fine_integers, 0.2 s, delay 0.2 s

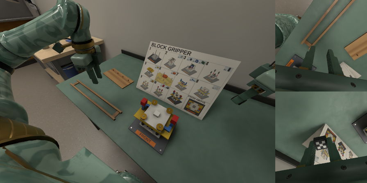R 537 -179 200, 10 12 -99, -79 62 -1, 28. L 383 349 197, 0 0 -100, 94 33 0, 29. Base. Head 29 46. Camera 185 39 446, 61 33 -72, 48 -88 0
53670,-17890,19967,-13156,26945,903,2787,38275,34906,19684,18106,25618,16,2919,0,0,0,4990,7992

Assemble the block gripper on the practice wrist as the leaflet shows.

46735,-10834,21362,-15339,25962,1241,0,38298,34889,19669,18104,25613,27,2919,7,-12,2,4976,8001
